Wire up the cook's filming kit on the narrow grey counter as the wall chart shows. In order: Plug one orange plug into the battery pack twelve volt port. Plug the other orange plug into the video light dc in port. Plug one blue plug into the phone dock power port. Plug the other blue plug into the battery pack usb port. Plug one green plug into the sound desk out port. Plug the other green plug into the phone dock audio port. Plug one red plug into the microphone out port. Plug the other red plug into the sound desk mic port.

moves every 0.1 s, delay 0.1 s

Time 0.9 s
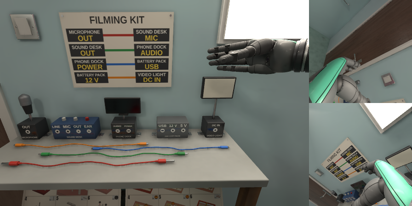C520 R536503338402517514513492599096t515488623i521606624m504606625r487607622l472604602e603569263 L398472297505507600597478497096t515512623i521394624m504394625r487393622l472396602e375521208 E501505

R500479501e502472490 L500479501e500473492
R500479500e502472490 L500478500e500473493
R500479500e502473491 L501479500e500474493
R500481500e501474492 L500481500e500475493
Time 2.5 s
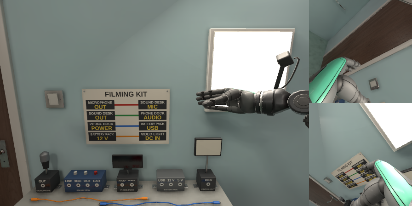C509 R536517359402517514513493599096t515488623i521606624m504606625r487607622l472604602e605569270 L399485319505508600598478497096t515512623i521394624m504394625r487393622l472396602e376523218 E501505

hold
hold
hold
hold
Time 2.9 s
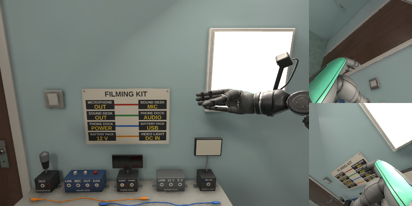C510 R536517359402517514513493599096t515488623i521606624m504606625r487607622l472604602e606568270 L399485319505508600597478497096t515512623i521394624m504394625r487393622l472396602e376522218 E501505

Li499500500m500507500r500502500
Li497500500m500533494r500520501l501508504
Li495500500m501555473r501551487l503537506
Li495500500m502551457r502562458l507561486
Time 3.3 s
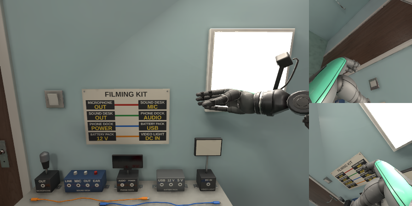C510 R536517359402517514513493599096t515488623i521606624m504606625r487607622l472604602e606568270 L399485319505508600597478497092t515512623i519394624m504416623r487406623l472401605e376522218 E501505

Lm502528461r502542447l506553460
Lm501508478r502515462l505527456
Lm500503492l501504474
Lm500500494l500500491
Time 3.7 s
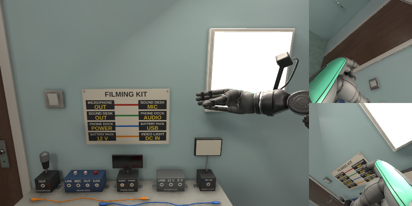C510 R536517359402517514513493599096t515488623i521606624m504606625r487607622l472604602e606568270 L399485319505508600597478497072t515512623i515395624m506456579r490460570l479462567e376522218 E501505

Lm500500496r500500498
Lr500500498l500500498
Ri499500500m500493500r500499500 Lr500500498l500500498
Ri497500500m500467494r500480501l501492504 Lr500500498
Ri495500500m501445473r501448487l503463506 Ll500500498
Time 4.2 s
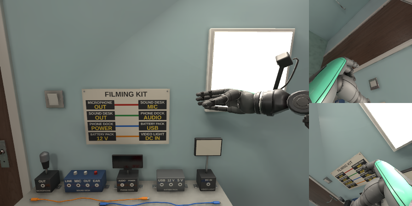C510 R536517359402517514513493599096t515488623i521606624m504605625r487606622l472604602e606568270 L399485319505508600598478497072t515512623i515395624m506457574r490460567l479461562e376522218 E501505

Ri495500500m502449457r502437457l507439486
Rm502472461r502458447l506447460
Rr502486461l505473456
Rm500497492r501499487l501496474
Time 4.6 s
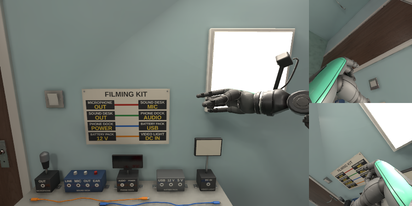C510 R536517359402517514513493599072t515488623i515605624m506545585r489540583l478543590e606568270 L399485319505508600597478497072t515512623i515395624m506457574r490460566l479461560e376522218 E501505

Rm500500494r500500498l500500491
Rr500500498
Rr500501497l500500498
Rr500500498l500500498
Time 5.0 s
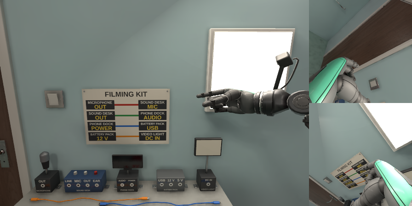C510 R536517359402517514513493599072t515488623i515605624m506544575r490540569l479538563e606568270 L399485319505508600597478497072t515512623i515395624m506457574r490460566l479461560e376522218 E501505

Rr500500498
R498498498499500502500r500500499l500500498
R493494495498498507500e501501499
R488490492497496513500e501501498
R484486488495493518500e501502498
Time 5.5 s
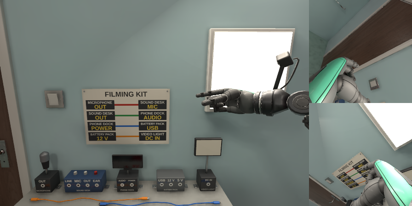C510 R535515358402513513512495599072t515488623i515605624m506544574r490540566l479539560e606568270 L399485319505508600598478497072t515512623i515395624m506457574r490460566l479461560e376522218 E501505

R481482484492491524500e502502497
R481480481488489530500e502504496
R483478480483487536500e502504495
R487478481479485540500e503504495
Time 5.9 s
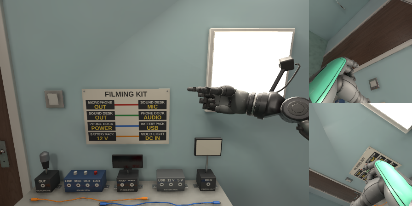C510 R527507351402479501499510600072t515488623i515605624m506544574r490540566l478539560e607569268 L399485319505508600597478497072t515512623i515395624m506457574r490460566l479461560e376522218 E501505

R493481484474483544500e503505495
R499487490469481547500e503506494
R505495497464481549500
R510507506459482551500
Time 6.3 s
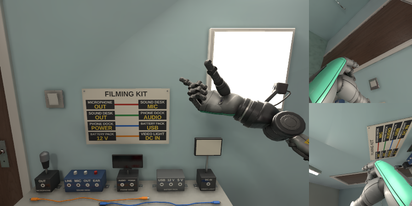C510 R525497345435424501461534586072t515488623i515605624m506544574r490540566l478539560e608571266 L399485319505508600597478497072t515512623i515395624m506457574r490460566l479461560e376522218 E501505

R513523512456483552500
R513540517453484552500
R510557518450487551500e502507492
R507572514449492548500e504503492
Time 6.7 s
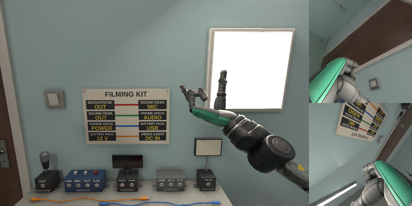C510 R533505351496413550416530546072t515488623i515605624m506544574r490540566l478539560e610574263 L399485319505508600597478497072t515512623i515395624m506457574r490460566l479461560e376522218 E501505

R503584506449496545500e504502492
R500591496450500541500e504503493
R498592484451505536500e503502494
R497589473453508531500e503503494
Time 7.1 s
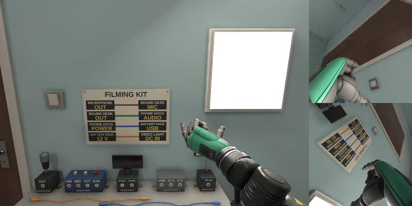C510 R535543356530482594405494529072t515488623i515605624m506544574r490540566l478539560e611575259 L399485319505508600597478497072t515512623i515395624m506457574r490460566l479461560e376522218 E501505

R497580465458510525500e502502494
R498570460462511519500e502502495
R499558459467511514500e502501497
R499546462473510510500e501501498
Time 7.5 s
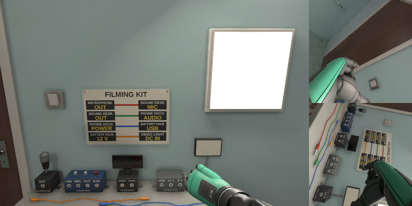C510 R535581341536552578415484550072t515488623i515605624m506544574r490540566l479539560e613577256 L399485319505508600598478497072t515512623i515395624m506457574r490460566l479461560e376522218 E501505

R500533469479508506500e500501499
R501521478485506504500e500500499
R501512486491504502500
hold
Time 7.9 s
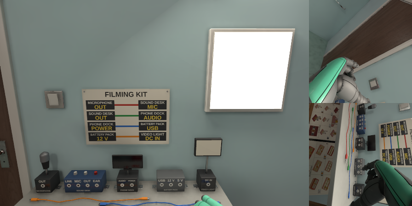C510 R535598326536577552423493563072t515488623i515605624m506544574r490540566l479539560e613577255 L399485319505508600597478497072t515512623i515395624m506457574r490460566l479461560e376522218 E501505

hold
R500500501
hold
hold
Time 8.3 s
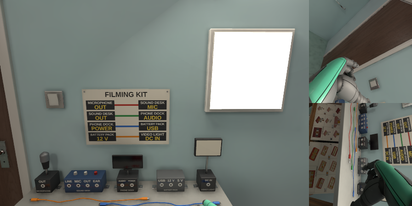C510 R535599325537579549424495565072t515488623i515605624m506544574r490540566l479539560e613577255 L399485319505508600597478497072t515512623i515395624m506457574r490460566l479461560e376522218 E501505

L501504503498502503500t500498501i500506502
L502509508495503506500t500493502i500513502
L502515513492504510500t500488501i500516498
L502519516490506513500t500487501i500512496
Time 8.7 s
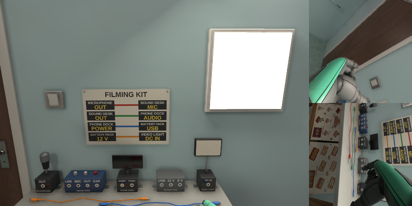C509 R535599325537579549424495565072t515488623i515605624m506544574r490540566l479539560e613577255 L399487321507512599598482495067t515510624i515401626m506457574r490460566l479461560e375523219 E501505

L503522516490507514500i500509489
L503523516489507513500i501511485
L503523515489507514500i501510487
L503522514490507514500t500500497i501510493
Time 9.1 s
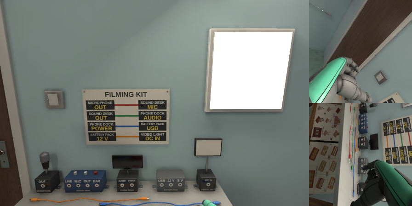C510 R535599325537579549424495565072t515488623i515605624m506544574r490540566l479539560e613577255 L401497327512528595599500487043t515496626i515419615m506457574r490460566l479461560e375525221 E501505

L503523513490507514500t500495493i501509498
L503524513490508514500t500490486i501511500
L503525512490508514500t501489484i501505500
L503525511491508513500t501490488i501504500
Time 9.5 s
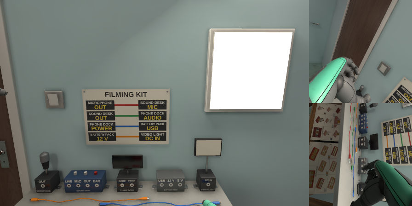C510 R535599325537579549424495565072t515488623i515605624m506544574r490540566l479539560e613577255 L402508333514545588595518475031t516490619i517432608m506457574r490460566l479461560e374528222 E501505

L503525511491508513500t501491494i500502500
L504525510491508514500t501491498
L504526509491508514500t501491500
L504526508491509514500t500498499i501505498m500500499r500499499l500499499
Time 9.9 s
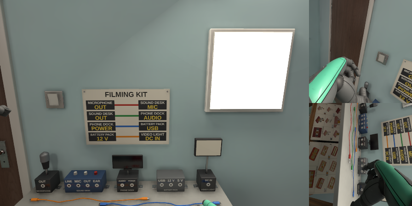C510 R535599325537579549424495565072t515488623i515605624m506544574r490540566l479539560e613577255 L403519337513560579586533461017t517478607i517435608m506457574r490460566l479461560e373530224 E501505

L504526507491509514500t500501500i500501500m500499500r500499500e499504501
L504526507492509514500t500498500e500502501
L504527506492509513500m500500501r500500501l501500500e500501500
L504527505492510513500t501495500e500500499
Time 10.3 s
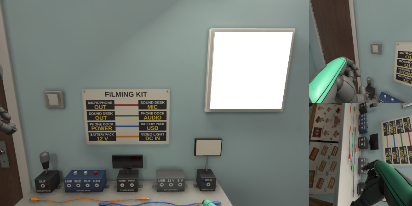C510 R535599325537579549424495565072t515488623i515605624m506544574r490540566l479539560e613577255 L405531340509572569572543445014t517475607i518437608m506456574r490459566l478461559e373532225 E501505

L504526504492510514500t501496498i501505498m500500499r500500499e500498498
L504527504492510514500t500499500i500500499m501500500r499500500e501496500
L504528503492510513500i500499500m500500501e501496499
L504527503493511513500m500500501e501495499
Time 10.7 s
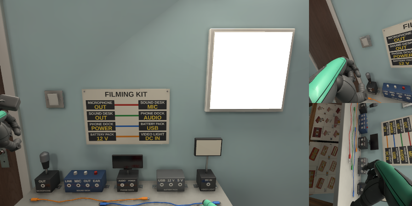C510 R535599325537579549424495565072t515488623i515605624m506544574r490540566l479539560e613577255 L407544342503581558553548430007t518470606i518439607m506456573r490459566l479461559e373531225 E501505

L504527502493511513500
L504527501493511513500
L505528500493511513500
L505528499494512513500
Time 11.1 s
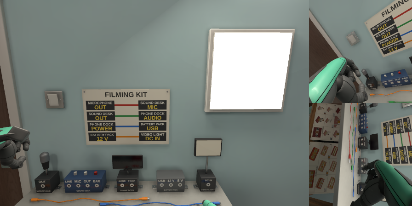C509 R535599325537579549424495565072t515488623i515605624m506544574r490540566l479539560e613577255 L408556343495587550531549418009t517471607i518436608m506457575r490460566l479461559e373530225 E501505

L506527499494512513500
L506527498494512513500e502495503
L506527498495512513500
L506526497495513512500
